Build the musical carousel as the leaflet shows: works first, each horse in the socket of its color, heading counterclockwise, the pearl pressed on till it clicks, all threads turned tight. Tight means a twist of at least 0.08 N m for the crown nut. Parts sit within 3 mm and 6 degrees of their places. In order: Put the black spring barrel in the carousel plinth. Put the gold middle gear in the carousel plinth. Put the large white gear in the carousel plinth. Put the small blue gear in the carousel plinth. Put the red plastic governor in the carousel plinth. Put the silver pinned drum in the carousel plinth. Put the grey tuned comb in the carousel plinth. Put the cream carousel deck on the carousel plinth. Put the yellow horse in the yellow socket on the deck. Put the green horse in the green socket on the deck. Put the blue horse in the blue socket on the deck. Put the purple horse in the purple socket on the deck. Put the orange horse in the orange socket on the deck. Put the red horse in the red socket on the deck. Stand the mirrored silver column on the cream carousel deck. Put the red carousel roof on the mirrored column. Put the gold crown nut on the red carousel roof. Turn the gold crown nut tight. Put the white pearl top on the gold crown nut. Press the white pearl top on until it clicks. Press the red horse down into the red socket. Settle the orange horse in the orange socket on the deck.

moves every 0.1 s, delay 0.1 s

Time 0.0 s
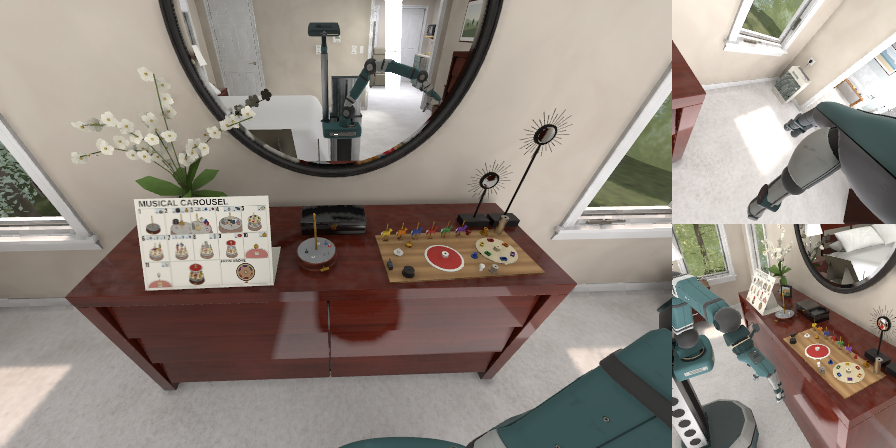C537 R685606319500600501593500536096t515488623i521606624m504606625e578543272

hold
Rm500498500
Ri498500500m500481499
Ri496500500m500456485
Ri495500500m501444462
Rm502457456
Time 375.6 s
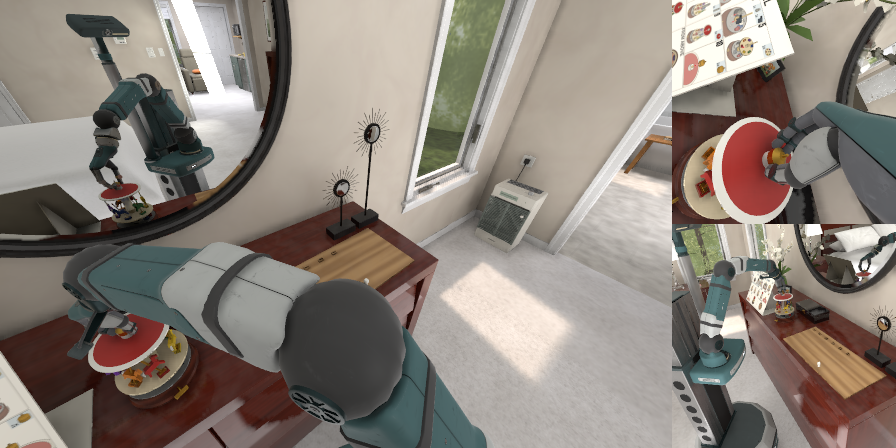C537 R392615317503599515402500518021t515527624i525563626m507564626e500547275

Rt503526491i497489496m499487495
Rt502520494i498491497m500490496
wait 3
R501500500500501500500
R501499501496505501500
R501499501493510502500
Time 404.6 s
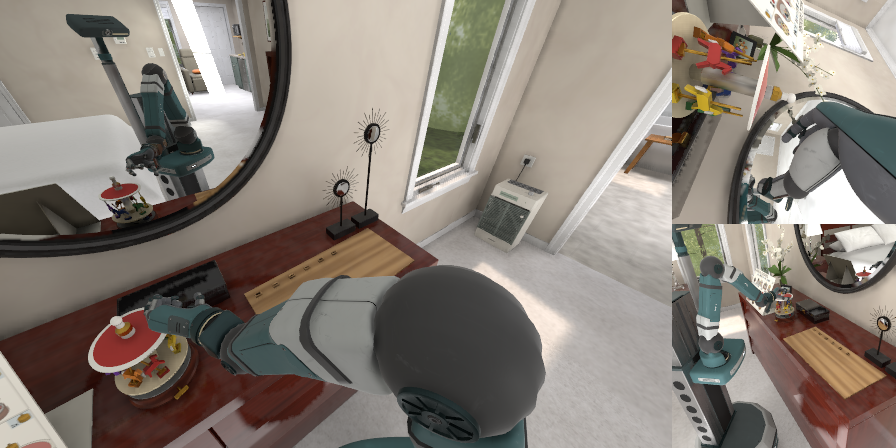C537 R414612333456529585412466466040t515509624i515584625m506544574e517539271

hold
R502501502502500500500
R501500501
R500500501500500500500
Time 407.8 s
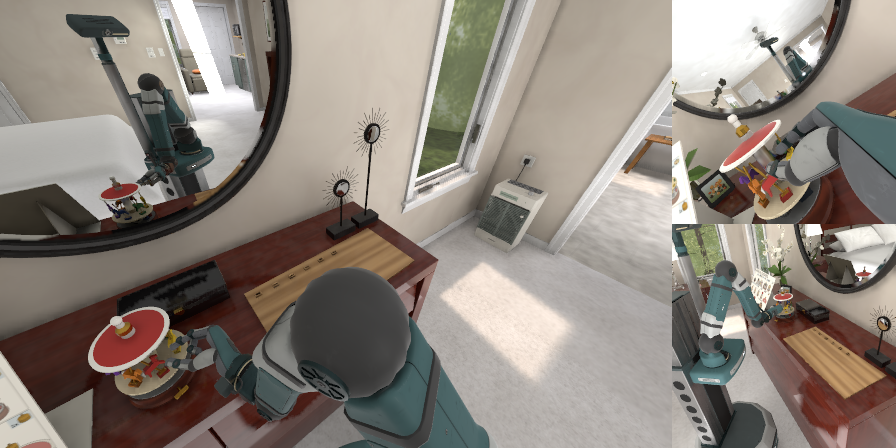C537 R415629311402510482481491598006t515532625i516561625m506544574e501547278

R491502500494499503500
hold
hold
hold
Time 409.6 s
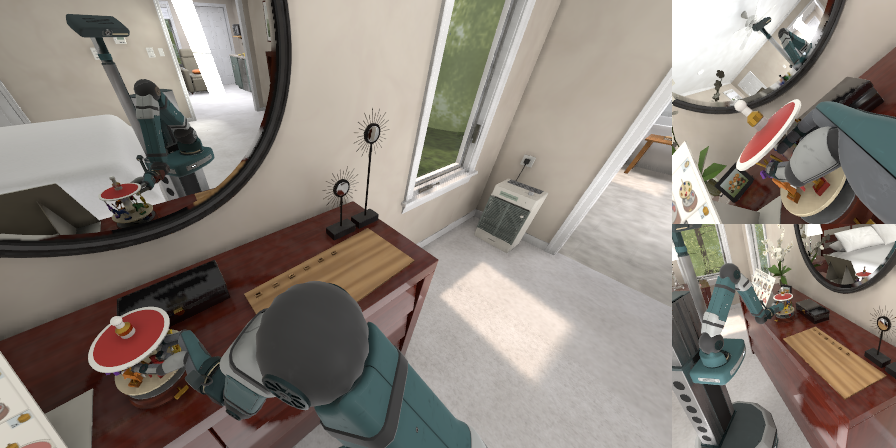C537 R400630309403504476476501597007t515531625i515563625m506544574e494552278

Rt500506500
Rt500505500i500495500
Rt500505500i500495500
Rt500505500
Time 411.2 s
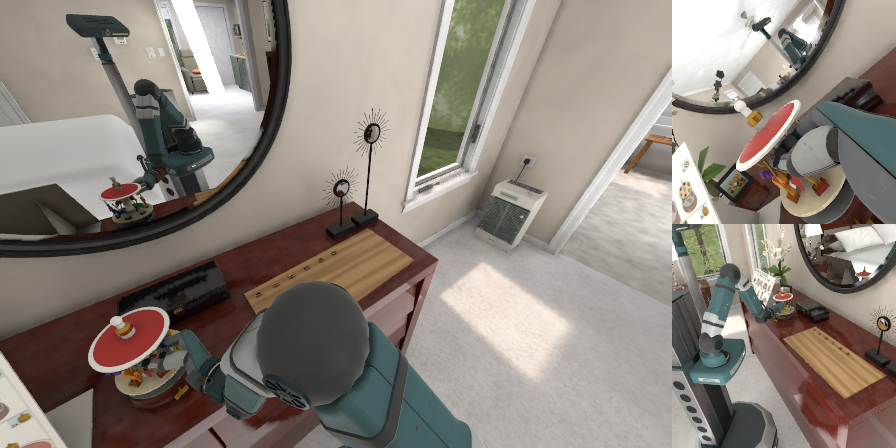C537 R400630309403504476477501597000t515541624i516554625m506544567e494552278

R506499502500501500500i500497499
R505499502
R505499502
R505499502i501497499
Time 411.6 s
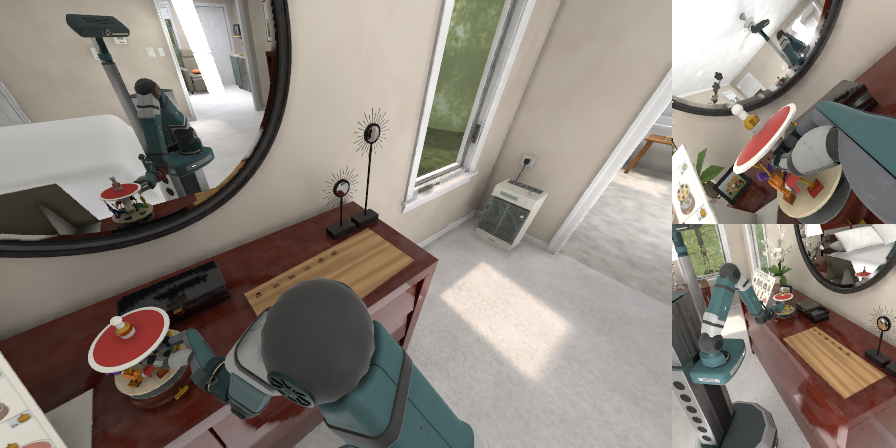C537 R403630310403504477477501597000t515542624i517552625m506544568e495551278

R505499501500501500500t501505498i501495499
R503499501t501506498m500500499
Rt501507498i501494498
R500500500t500504499i500496499m500500498
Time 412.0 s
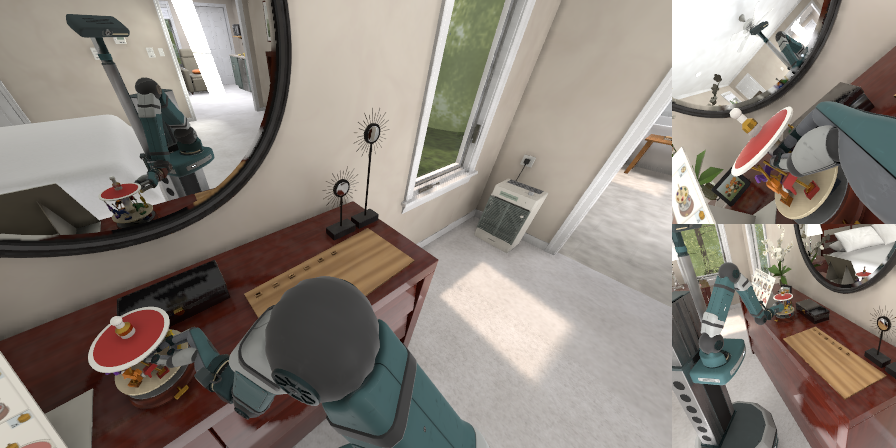C537 R404629311402504478478501598000t515542624i517553626m506544568e496550278

Rm500500499
Ri500497499m500500501
R500500500499500499500t501503499i501498499
R500500499496500497500t501497499i500503499m500500504
R500500498493500495500t500491500i499508500m500500506
R500500498489500492500t501490500i499509500m500500506
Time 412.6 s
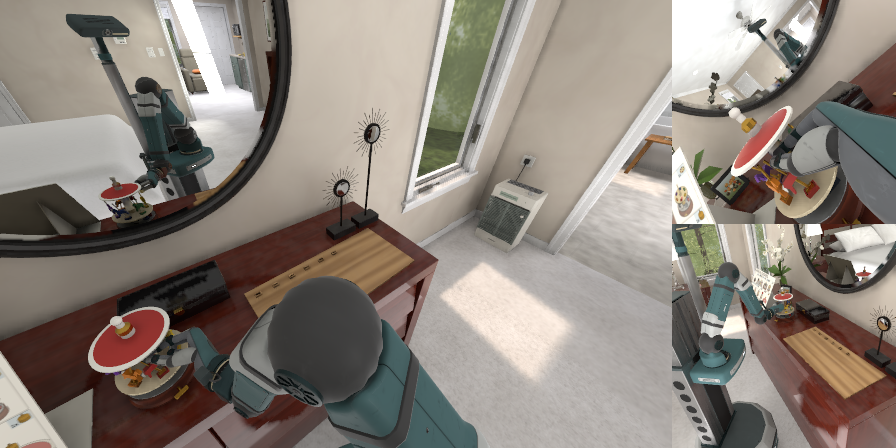C537 R404629311403505478478505598000t515541624i517554625m506544568e497549278

R499500498489500492500t500492500m500500502
R500499498492500494500m500500502
R500499499495500496500
hold
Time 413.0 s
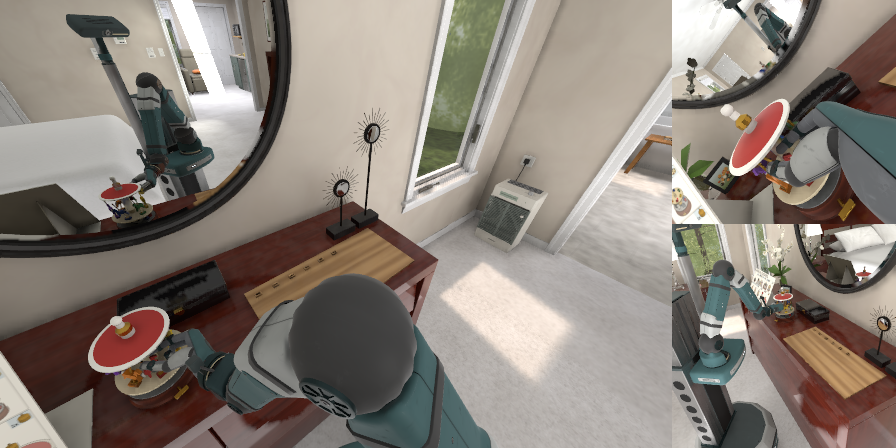C537 R404630310403511477480519596006t515532624i516562625m507544573e503545275

R498500500
R495500500
R493500499500499500500
R492500498
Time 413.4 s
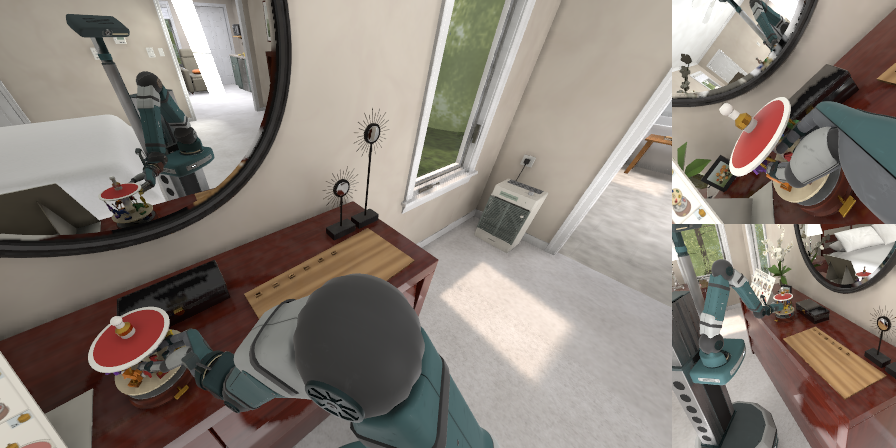C537 R403630309404513477480523595007t515531624i516562625m507544574e503545274

R492500498500499500500
R493500499
R496500499
hold
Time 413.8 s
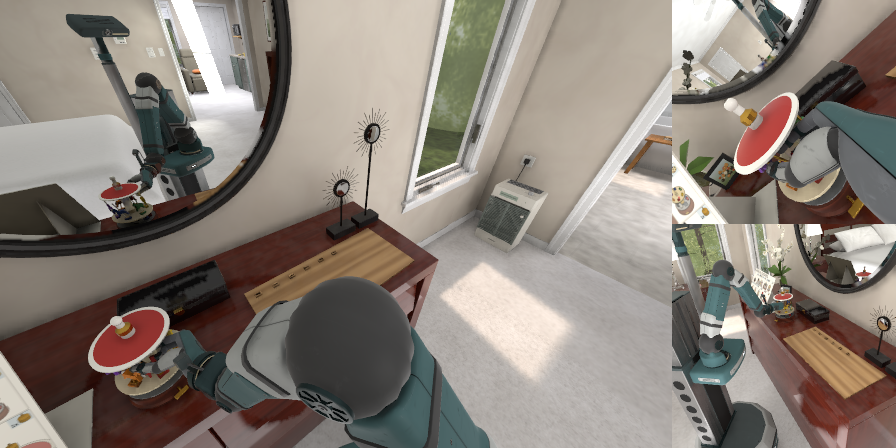C537 R400630309404513476479523595007t515531624i516562625m507544574e501546275

R500499500500500500500
hold
R500500500
Rt500504500i500496500
hold
Rt500504500i500496500
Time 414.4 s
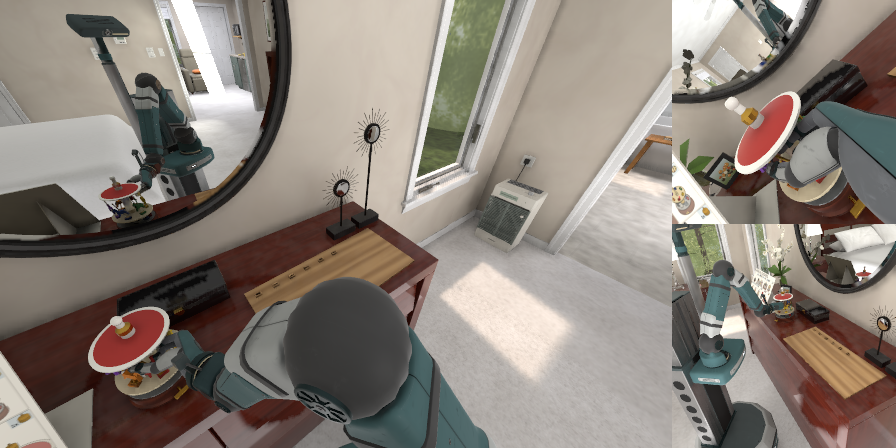C537 R399630309404513475479523595007t515531624i516562625m507544574e501546275

Rt500504500i500496500
Ri500496500
Rt500503500i501495500
Rt500504500i501494500
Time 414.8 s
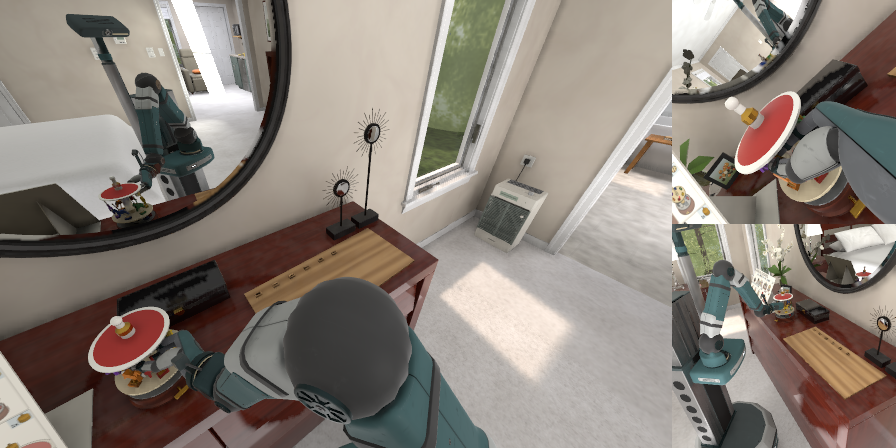C537 R399630309404513475479523595000t515536624i516557626m507544574e501546275

hold
Rt500501500i500497499
Rt501505498i501494497m500500498
Rt501506497i501494497m500500497
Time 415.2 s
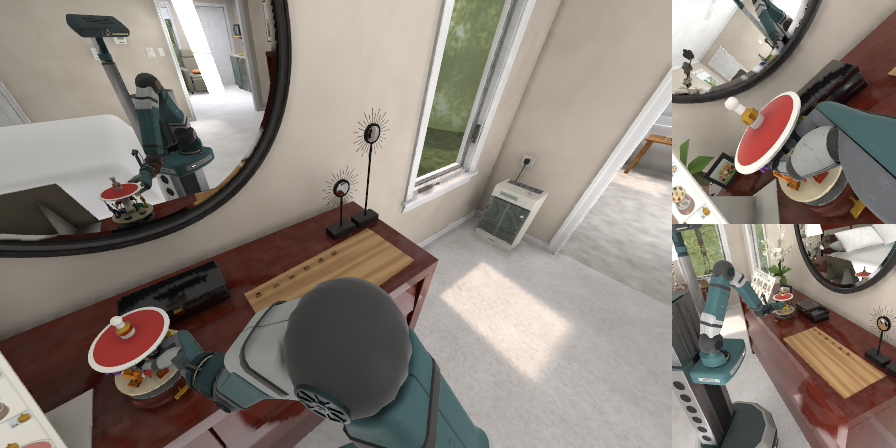C537 R399630309404513475479523595000t515538625i516554626m507544574e501546275

Rt501508498i501493498
Rm500500497
Rm500500497
Rm500500497
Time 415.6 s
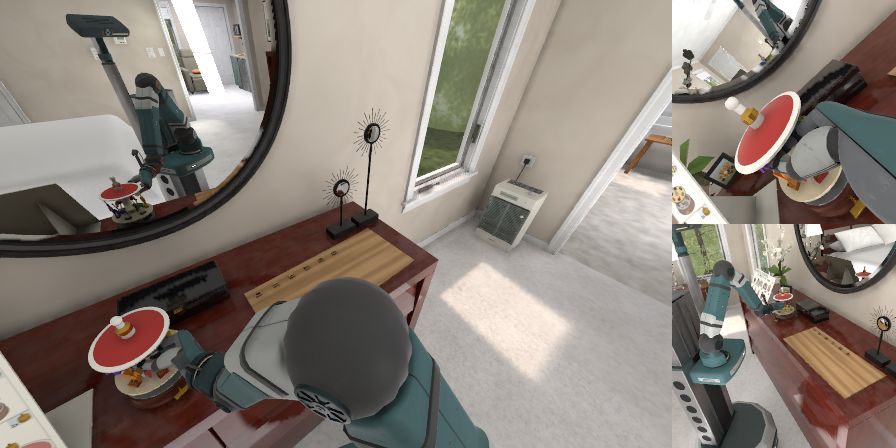C537 R399630309404513475479523595000t515539624i516553626m507544572e501546275

R501500500m500500497
R503499501
R505499502m500500497
R506500502500501500500
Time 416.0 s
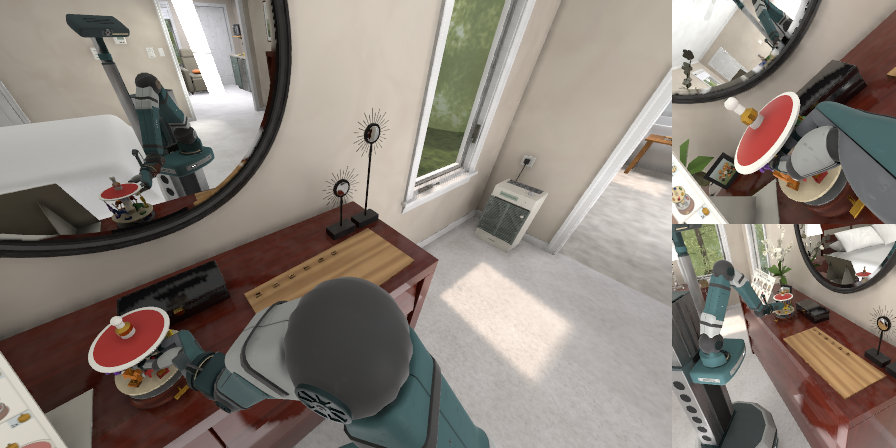C537 R400630309404513476479523595000t515539624i516553626m507544567e502546274

R506500502
R505500502
R505500502
R505500501500501500500
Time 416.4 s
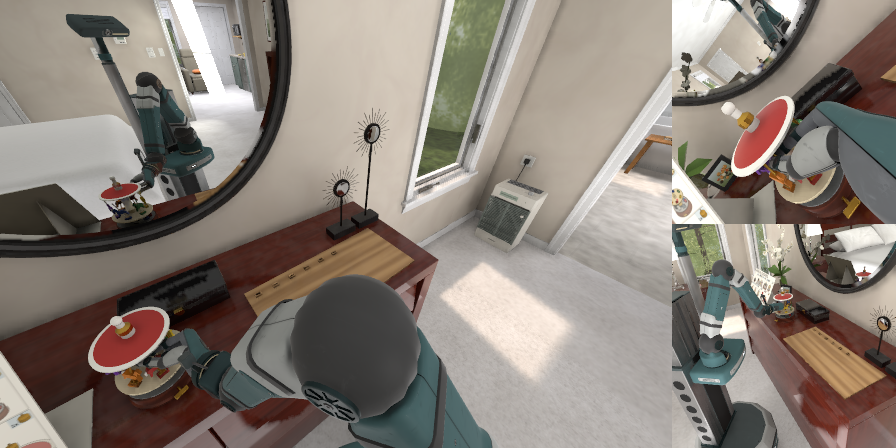C537 R402630310404513477480523595000t515539624i516553626m507544565e503545275

R503499501
hold
R500500500
hold
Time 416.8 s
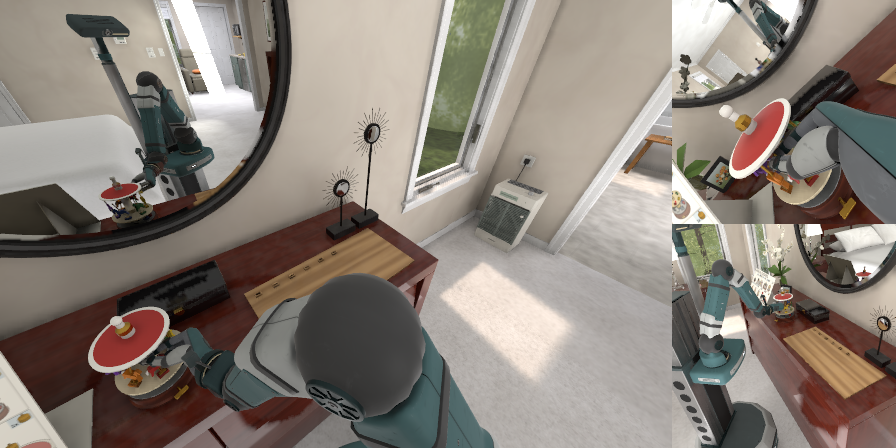C537 R403629310403513477481523595000t515539624i516553626m507544565e503545275

hold
Rt501503499i501497499
Rt501500500i500499500
Rt500498500i500502500
Rt500496500i499504500
Rt500492500i499512500m500500502
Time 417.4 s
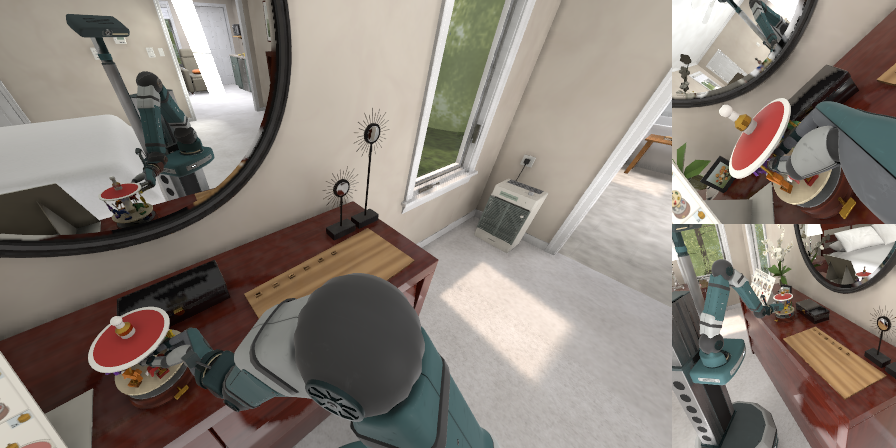C537 R403630310403513477481523595000t515538625i516554626m507544565e503545275

Rt500492499i498515499m500500505
Rt500496499i499511499m500500506
Ri500501499m500500505
Rt500501500m500499503
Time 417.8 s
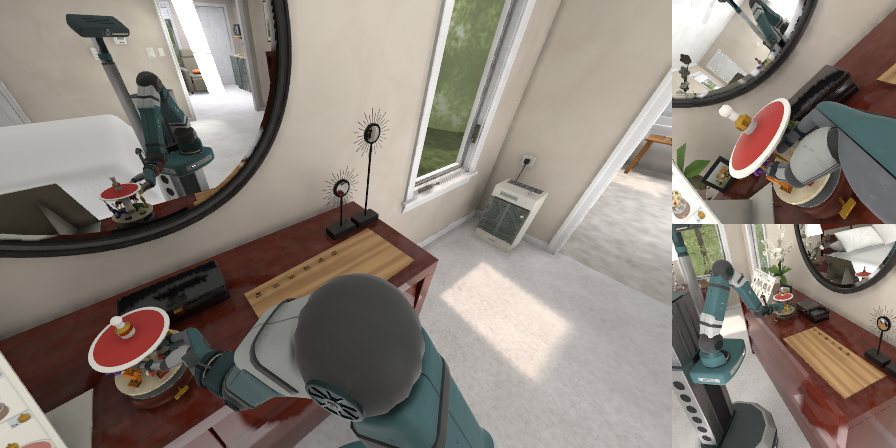C537 R403630310403513477481523595009t515530624i515565625m507544570e503545275

Ri500496500m500500502
Rm500500502
hold
hold
hold
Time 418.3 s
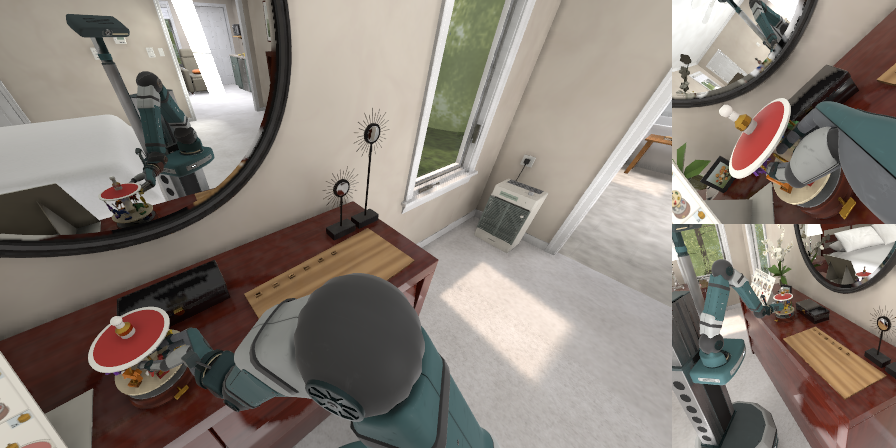C537 R403630310403513477481523595007t515531624i515562626m507543574e503545275

R504500501
R508500502500501500500
R511499502500501500500
R512499502500501500500
R514500503500502500500
